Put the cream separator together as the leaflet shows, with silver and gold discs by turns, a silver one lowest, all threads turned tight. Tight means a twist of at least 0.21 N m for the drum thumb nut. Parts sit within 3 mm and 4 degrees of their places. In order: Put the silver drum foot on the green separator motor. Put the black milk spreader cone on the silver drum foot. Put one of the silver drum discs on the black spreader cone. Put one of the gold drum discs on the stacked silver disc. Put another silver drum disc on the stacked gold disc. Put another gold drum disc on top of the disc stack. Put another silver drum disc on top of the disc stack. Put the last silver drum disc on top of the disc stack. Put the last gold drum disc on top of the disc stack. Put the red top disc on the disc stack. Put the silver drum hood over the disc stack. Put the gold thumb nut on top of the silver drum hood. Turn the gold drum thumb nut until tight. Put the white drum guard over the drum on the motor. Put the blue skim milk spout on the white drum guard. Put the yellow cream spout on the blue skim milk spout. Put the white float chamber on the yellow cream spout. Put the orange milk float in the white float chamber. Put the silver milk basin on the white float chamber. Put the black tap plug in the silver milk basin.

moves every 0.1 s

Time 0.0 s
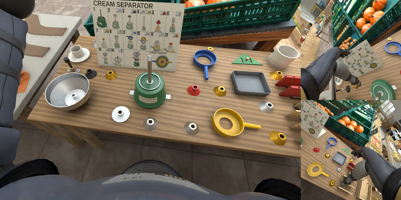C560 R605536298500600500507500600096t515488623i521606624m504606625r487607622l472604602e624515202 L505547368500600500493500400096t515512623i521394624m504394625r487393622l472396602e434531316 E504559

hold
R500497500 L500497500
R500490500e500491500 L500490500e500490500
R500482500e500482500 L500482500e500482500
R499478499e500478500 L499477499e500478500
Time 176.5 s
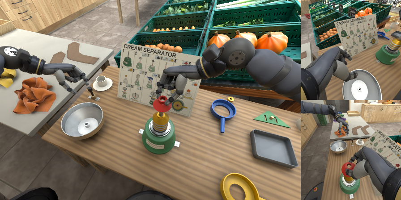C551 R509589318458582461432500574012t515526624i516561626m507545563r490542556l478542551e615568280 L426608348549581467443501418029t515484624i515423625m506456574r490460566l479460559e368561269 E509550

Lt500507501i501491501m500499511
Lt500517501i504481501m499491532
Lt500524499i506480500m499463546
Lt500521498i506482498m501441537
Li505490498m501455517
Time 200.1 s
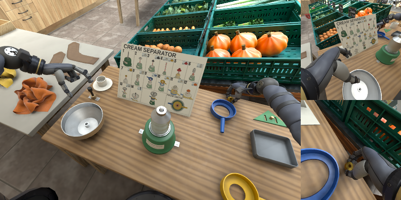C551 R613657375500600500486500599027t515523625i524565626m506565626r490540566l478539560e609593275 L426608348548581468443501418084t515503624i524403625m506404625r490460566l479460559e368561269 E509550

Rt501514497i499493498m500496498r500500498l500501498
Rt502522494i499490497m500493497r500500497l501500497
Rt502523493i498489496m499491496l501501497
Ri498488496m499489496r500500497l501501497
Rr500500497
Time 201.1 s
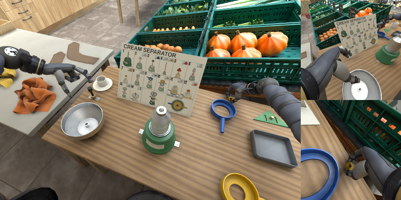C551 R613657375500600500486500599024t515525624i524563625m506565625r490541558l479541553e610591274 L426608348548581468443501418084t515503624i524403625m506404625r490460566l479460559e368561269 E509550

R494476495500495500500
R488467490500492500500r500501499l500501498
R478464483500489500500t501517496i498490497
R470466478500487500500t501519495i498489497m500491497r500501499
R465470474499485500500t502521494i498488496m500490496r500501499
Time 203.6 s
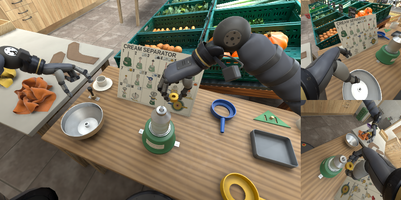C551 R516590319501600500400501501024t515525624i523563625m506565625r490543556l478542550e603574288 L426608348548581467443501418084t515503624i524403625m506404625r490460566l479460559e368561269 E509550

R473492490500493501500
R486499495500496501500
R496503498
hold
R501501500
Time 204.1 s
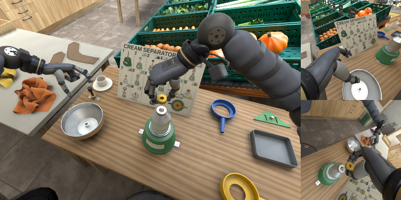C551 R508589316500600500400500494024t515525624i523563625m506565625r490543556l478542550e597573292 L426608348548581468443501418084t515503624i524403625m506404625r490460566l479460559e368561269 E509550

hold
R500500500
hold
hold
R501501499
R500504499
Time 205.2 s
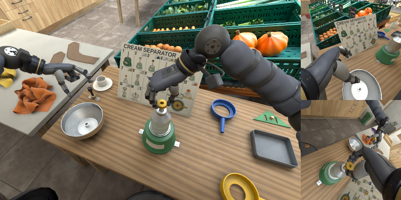C551 R508595316501600499400501495024t515525624i523563625m506565625r490543556l478542550e598577290 L426608348548581467443501418084t515503624i524403625m506404625r490460566l479460559e368561269 E509550

R501512500
R500509500
R500505500
R500502500
hold
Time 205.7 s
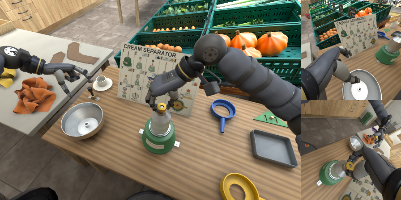C551 R509599316500600500400500495024t515525624i523563625m506564625r490543556l478542550e599579290 L426608348548581468443501418084t515503624i524403625m506404625r490460566l479460559e368561270 E509550

hold
R499501500t501512497i499494498m500495498
R497501500t499500500i500499500m500499500
R496502500t500499500i500502500m500502500
R496502500t500499500i500503500m500504500
R495502500t500499499i500505500m500505500
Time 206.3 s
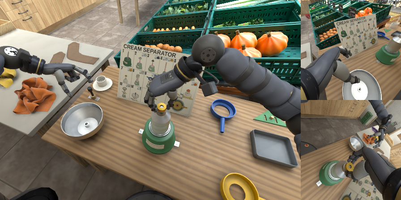C551 R507600316501600500400501495030t515520625i523564625m506566625r490543556l478542550e598579290 L426608348548581468443501418084t515503624i524403625m506404625r490460566l479460559e368561270 E509550

R495501500t500495499i500511500m500508500r500499502l500499501
R495501500t500488499i500518500m500516500r500497503l501498505
R495501500t500482499i500520500m500519500r500498506l500498504
R496501500t500482499r500499504l500500504
R497501500t500495501l500499504
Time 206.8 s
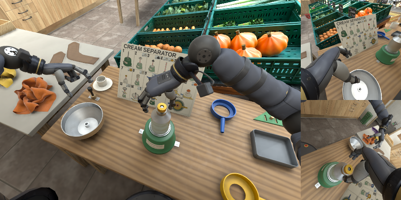C551 R505600316501600500400501495071t515500624i523587625m506587625r490540561l478540555e597580291 L426608348549581467443501418084t515503624i524403625m506404625r490460566l479460559e368561269 E509550

R498501500t500503501m500502501r500500502l501499504
R497500499t500506501r500500502
R493500493r500500502
R488500488r500500502l500500501
R485500490r500500502
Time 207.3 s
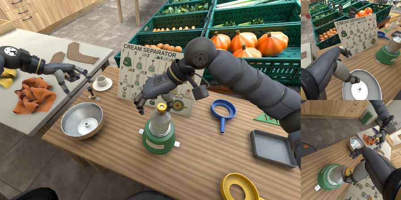C551 R502600314501600500400501495074t514500624i523589625m506589626r490540564l479539559e594580292 L426608348548581467443501418084t515503624i524403625m506404625r490460566l479460559e368561269 E509550

R484500495t501505500r500500502
R483499501t500509501
R484499507t498511501
R490500514t494512501
R497500518t490509500
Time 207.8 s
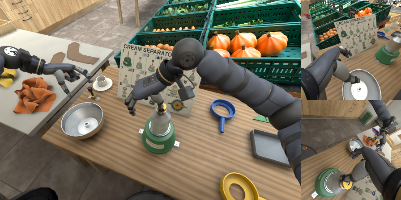C551 R495600314501600499400501495070t526504625i523589625m506589626r490540566l478539559e589580295 L426608349548581468443501418084t515503624i524403625m506404625r490460566l479460559e368561270 E509550

R504501519t488506500
R511502516t486499499e506497498
R516502509t487492499
R519502501t491487499
R517501493t497484500
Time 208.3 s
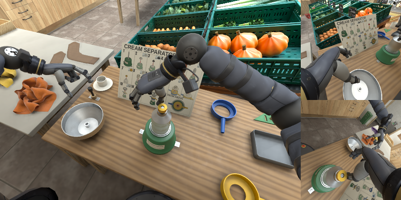C551 R500601319501600500400501495059t507515623i523589625m506589626r490540566l478539559e592579294 L427609348549581467443501418084t515503624i524403625m506404625r490460566l479460559e368561269 E509550

R511500487t502486500
R503500485t506490500
R496500485t510494501
R490500488t511499501
R486500492t511503501
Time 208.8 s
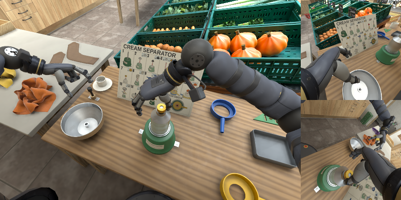C551 R500601313501600500400501495079t511494623i523589625m506589626r490540566l478539559e593580292 L426608348548581467443501418084t515503624i524403625m506404625r490460566l479460559e367561269 E509550

R484500500t508508501
R484500507t502510501
R489500513t497510501
R496500516t494508500
R505500517t491508501
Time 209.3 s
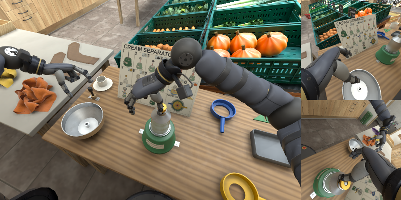C551 R495601316501600499400501495070t531504624i523589625m506589626r490540566l478539559e589580296 L427608349549581468443501418084t515503624i524403625m506404625r490460566l479460559e368561270 E509550

R511501516t486505501
R516502512t483497501
R519502505t483488500
R519503497t482481499
R517503491t487473499 L504499500
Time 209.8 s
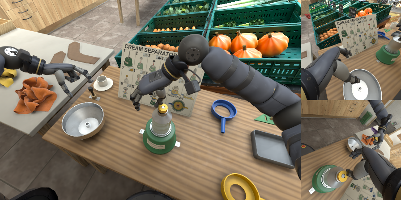C551 R500600318500600500400500495047t509526623i523589625m506589626r490540566l478539559e593580293 L427609348549581467443501418084t515503624i524403625m506404625r490460566l479460559e369561269 E509550

R511503486t496469499
R502502483t503476499
R491500487t509488500
R485500494t510496501
R484500502t511502501
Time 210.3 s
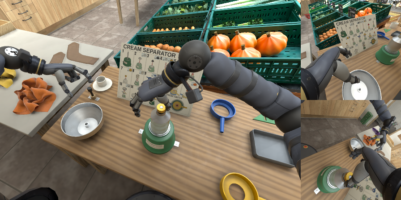C551 R499601313501600500400501495086t508488621i523589625m506589626r490540566l478539559e592581293 L427608348548581468443501418084t515503624i524403625m506404625r490460566l479460559e368561270 E509550

R485500507t509509502 L498500500
R489500512t502514502
R493500515t494516502
R501501517t492514501
R508502518t486509501
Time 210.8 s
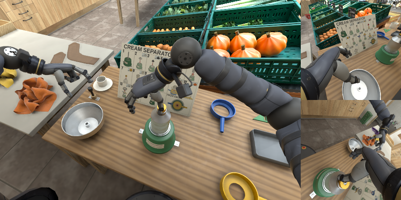C551 R496601317501600499400501496072t534502623i523589625m506589626r490540566l478539559e589580296 L426608349549581468443501418084t515503624i524403625m506404625r490460566l479460559e368561270 E509550

R516502514t482504501 L502502503
R519502508t477499501
R517503502t474492501
R514503498t472484501e513498494
R510504496t472480500e510499495 L503501503
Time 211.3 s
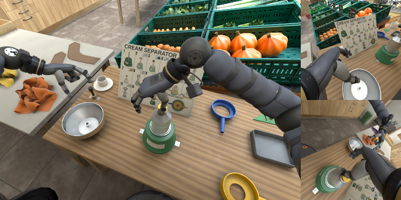C551 R501601315501600499400501496054t529519623i523589625m506589626r490540566l478539559e594580294 L427608349549581468443501418084t515503624i524403625m506404625r490460566l479460559e369561270 E509550

R504504495t472479499
R496503498t469485496
R488502500t476495495 L499501502
R484501503t484503497
R483500508t489510498
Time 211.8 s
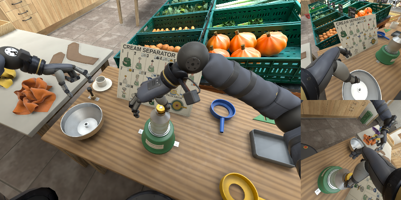C551 R498602312501600499400501496086t506488621i523589625m506589626r490540566l478539559e591580293 L426608349548581468443501418084t515503624i524403625m506404625r490460566l479460559e367561270 E509550

R485499514501498501500t491517500 L497501500
R487499518t490521500
R492500518t486522500 L494503502
R496500512t493521501
R507500505t505507501
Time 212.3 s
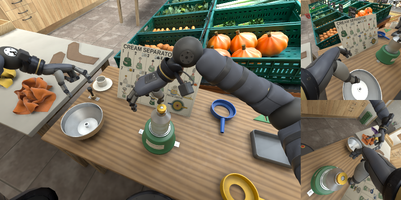C551 R497602318501600500400501495068t498505621i523589625m506589626r490540566l478539559e590580294 L426609348549581467443501418084t515503624i524403625m506404625r490460566l479460559e369561269 E509550

R517499498t514500503 L504498499
R518500492t515498503
R512500490t512498502
R503501492t512498501
R499500495t510500501
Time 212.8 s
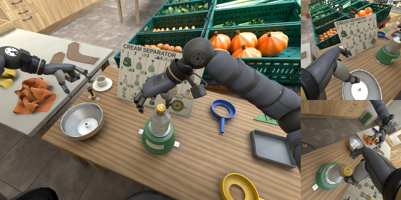C551 R503602316500600500400500494072t511502624i523589625m506589626r490540566l478539559e594580291 L426609348548581467443501418084t515503624i524403625m506404625r490460566l479460559e368561269 E509550

R498500497t509502501 L499499498
Rt508505501
hold
Rt504507501
R496499494t502507501
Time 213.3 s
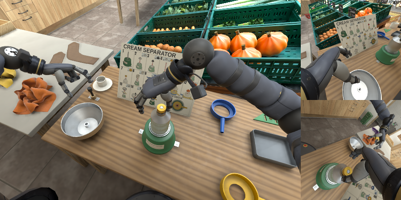C551 R502602316501600500400501494073t518501624i523589625m506589626r490540566l478539559e594580292 L426608348548581467443501418084t515503624i524403625m506404625r490460566l479460559e368561269 E509550

R494497488500501501500
R490497487t501509500
R486498491t500510500
R484499498t498509500
R485500505t496507500
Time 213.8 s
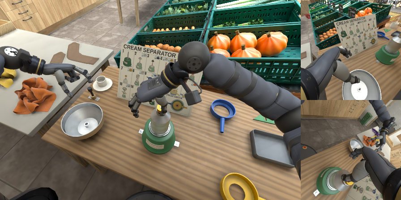C551 R498601312500600500400500495067t521507625i523589625m506589626r490540566l478539559e592581293 L426608348548581468443501418084t515503624i524403625m506404625r490460566l479460559e368561270 E509550

R489501510t495504500
R495501514500500500500t493502500
R501500515t491499500
R507501515t490495500
R513501511t491491499
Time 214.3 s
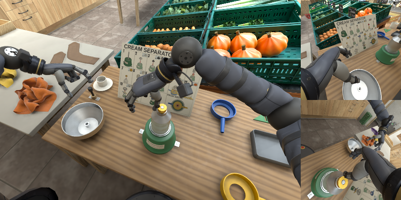C551 R495601318500600500400500495057t517517625i523589625m506589626r490540566l478539559e589580295 L427608348549581468443501418084t515503624i524403625m506404625r490460566l479460559e368561270 E509550

R517502506t493487499
R518502498t498483499
R515501491t503482500
R509500486t507486500 L501499499
R501500484t510493500
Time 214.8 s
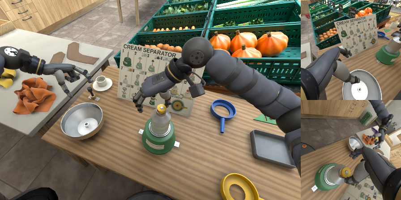C551 R502601316500600500400500495075t509498623i523589625m506589626r490540566l478539559e594581292 L426608348548581467443501418084t515503624i524403625m506404625r490460566l479460559e368561269 E509550

R494500487t508499500
R490500490t506502500
R487500495t503504501
R486500501t501506501
R488500507t498507501
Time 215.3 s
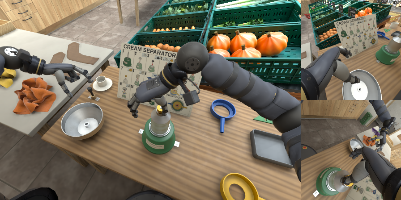C551 R497601312500600500400500495078t521496624i523589625m506589626r490540566l478539559e591581293 L426608348548581468443501418084t515503624i524403625m506404625r490460566l479460559e368561270 E509550

R491500512t495509501
R496500516t492509501
R503501518t490507500
R510502516
R516502511t485495499
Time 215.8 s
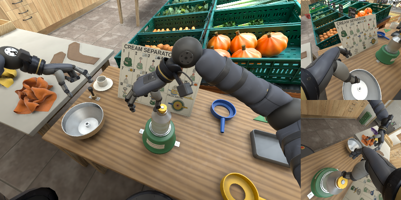C551 R496601318500600500400500496057t523517624i523589625m506589626r490540566l478539559e589580295 L427608348549581468443501418084t515503624i524403625m506404625r490460566l479460559e369561270 E509550

R519503504t485489499e514498494
R519503497t488482500
R516503490t496477500 L503499500
R509501485t503480500
R500500484t507487500
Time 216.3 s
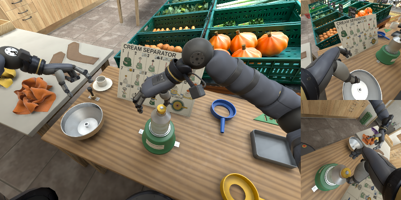C551 R502601315500600500400500495074t503500623i523589625m506589626r490540566l478539559e594580291 L426608348548581467443501418084t515503624i524403625m506404625r490460566l479460559e368561269 E509550

R492500487t510495500
R488500492t510500501 L498500499
R486500497t510505501 L499500500
R486500503t506509501
R487500509t501511501
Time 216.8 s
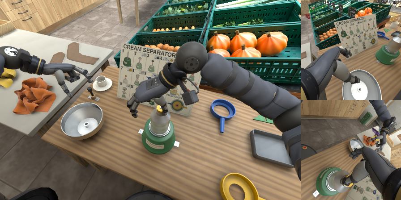C551 R497602312500600500400500495079t521495623i523589625m506589626r490540566l478539559e591580294 L426608348548581468443501418084t515503624i524403625m506404625r490460566l479460559e367561270 E509550

R492500514t496511501
R499500517t493509500
R506500517t491509501
R511500515t485504501
R516501511t483497501
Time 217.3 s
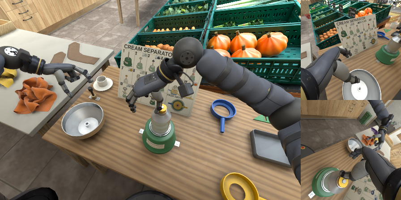C551 R496601317500600499400500496058t531516624i523589625m506589626r490540566l478539559e590580295 L427608349549581468443501418084t515503624i524403625m506404625r490460566l479460559e368561270 E509550

R518502505t480490500
R517502500t477483500
R515502496t477475500
R512503494t474470498
R507503494t476465497 L504500502
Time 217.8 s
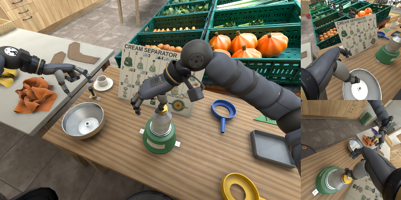C551 R500601314499600500400499495047t516527623i523589625m506589626r490540566l478539559e595581292 L427608349549581468443501418084t515503624i524403625m506404625r490460566l479460559e369561270 E509550

R501503497t480461495
R497502501t485459494
R496502507t489463494
R496502512t492469494 L502500501
R500502516t493475494
